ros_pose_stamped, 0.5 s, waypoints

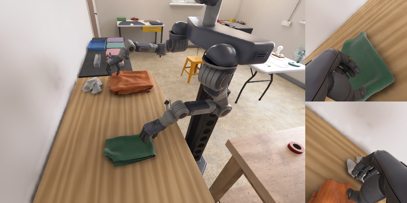R 500 -354 982, 9 0 -100, 100 -1 9, 30, tips 15 25 124, 21 69 125, 4 69 125, -12 70 122, -27 71 109. L 337 187 876, 10 -1 -99, -99 6 -10, 30, tips 15 -24 124, 21 -70 126, 4 -69 125, -13 -70 122, -28 -72 109. Base. Camera 448 661 1507, -19 -76 -62, -98 22 4
right_pose: {position: {x: 0.4998, y: -0.3536, z: 0.9825}, orientation: {x: 0.708, y: 0.705, z: 0.031, w: 0.031}}
right_gripper: {position: 0.0299}
right_thumb: {thumb_x: 0.0151, thumb_y: 0.0245, thumb_z: 0.1242}
right_index: {index_x: 0.0207, index_y: 0.0693, index_z: 0.1254}
right_middle: {middle_x: 0.0039, middle_y: 0.0695, middle_z: 0.1254}
right_ring: {ring_x: -0.0125, ring_y: 0.0698, ring_z: 0.1216}
right_little: {little_x: -0.0272, little_y: 0.0713, little_z: 0.1094}
left_pose: {position: {x: 0.3373, y: 0.1867, z: 0.8762}, orientation: {x: -0.686, y: 0.726, z: -0.037, w: 0.034}}
left_gripper: {position: 0.0304}
left_thumb: {thumb_x: 0.0152, thumb_y: -0.0241, thumb_z: 0.1242}
left_index: {index_x: 0.0208, index_y: -0.0696, index_z: 0.1257}
left_middle: {middle_x: 0.0040, middle_y: -0.0695, middle_z: 0.1252}
left_ring: {ring_x: -0.0126, ring_y: -0.0696, ring_z: 0.1219}
left_little: {little_x: -0.0279, little_y: -0.0717, little_z: 0.1094}
base: {forward: 0.0000, left: 0.0000, turn_left: 0.000}

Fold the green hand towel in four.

right_pose: {position: {x: 0.4999, y: -0.3531, z: 0.9826}, orientation: {x: 0.708, y: 0.705, z: 0.030, w: 0.031}}
right_gripper: {position: 0.0298}
right_thumb: {thumb_x: 0.0150, thumb_y: 0.0246, thumb_z: 0.1242}
right_index: {index_x: 0.0209, index_y: 0.0698, index_z: 0.1252}
right_middle: {middle_x: 0.0039, middle_y: 0.0694, middle_z: 0.1254}
right_ring: {ring_x: -0.0128, ring_y: 0.0690, ring_z: 0.1214}
right_little: {little_x: -0.0271, little_y: 0.0715, little_z: 0.1094}
left_pose: {position: {x: 0.3816, y: 0.2504, z: 0.9811}, orientation: {x: -0.609, y: 0.793, z: -0.022, w: 0.017}}
left_gripper: {position: 0.0302}
left_thumb: {thumb_x: 0.0151, thumb_y: -0.0243, thumb_z: 0.1242}
left_middle: {middle_x: 0.0039, middle_y: -0.0698, middle_z: 0.1253}
left_little: {little_x: -0.0279, little_y: -0.0718, little_z: 0.1094}
base: {forward: 0.0000, left: -0.0001, turn_left: 0.000}
